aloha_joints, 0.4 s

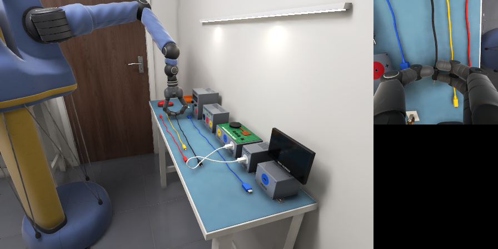R joints 102 -1 119 123 54 -7 28, 466 -619 25, -1 -10 -100, -58 81 -7, 4, tips 0 -15 158, 15 10 159, -15 13 160. Torso joints 721. Base. Camera -471 -1287 491, 77 48 -42, 53 -85 0
[1.778, -0.025, 2.079, 2.149, 0.945, -0.129, 0.486, 0.03, 0.000, -0.015, 0.158, 0.015, 0.010, 0.159, -0.015, 0.013, 0.160, 0.721, 0.000, 0.000, 0.000]

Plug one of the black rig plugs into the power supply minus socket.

[1.787, -0.178, 2.081, 2.172, 0.773, -0.096, 1.015, 0.00, 0.000, 0.007, 0.144, 0.015, -0.007, 0.149, -0.015, -0.007, 0.149, 0.719, 0.000, 0.000, 0.000]
